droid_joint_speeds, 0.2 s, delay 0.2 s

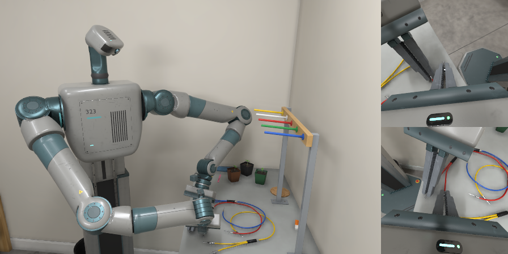R joints 49 -13 -80 67 -96 77 -73, 354 306 819, -53 36 -77, 57 82 -1, 6. L joints 12 79 -69 137 -157 32 22, 319 268 818, 32 -47 -82, -83 -56 0, 6. Torso joints 790. Camera 1165 -196 1554, -84 45 -29, 48 88 0

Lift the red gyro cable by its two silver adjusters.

[0.14, -0.01, 0.10, 0.32, 0.01, 0.00, 0.51, 1.00, 0.34, 0.43, 0.02, 0.19, 1.03, -0.14, -0.88, 1.00, 0.000]
